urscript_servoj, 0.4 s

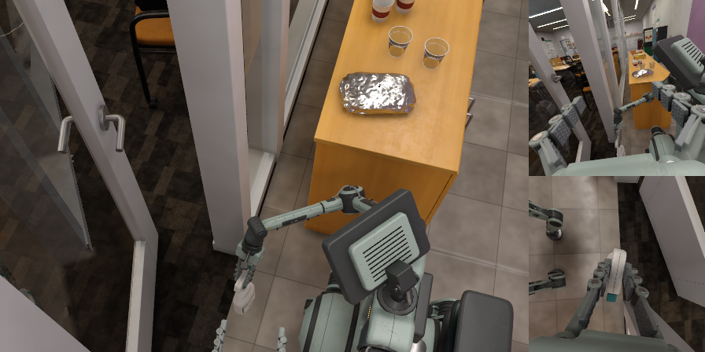R joints 26 34 -40 99 -122 78 -38, 524 -97 472, 11 41 -90, 97 -24 0, 23. L joints 52 47 16 114 -50 86 -7, 383 205 1105, 13 -99 -7, -99 -14 5, 116. Torso joints 162. Camera 265 523 2387, 14 -47 -87, -96 -28 0
servoj([0.4608, 0.5880, -0.6952, 1.7318, -2.1360, 1.3612, -0.6628]) # right
rq_move(204) # right
servoj([0.9108, 0.8182, 0.2757, 1.9842, -0.8690, 1.4928, -0.1183]) # left
rq_move(0) # left
set_torso([0.162])

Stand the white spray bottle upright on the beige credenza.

servoj([0.4853, 0.6815, -0.6030, 1.9781, -2.0898, 1.4934, -0.4012]) # right
rq_move(254) # right
servoj([0.9077, 0.8184, 0.2785, 1.9865, -0.8692, 1.4930, -0.1184]) # left
set_torso([0.163])
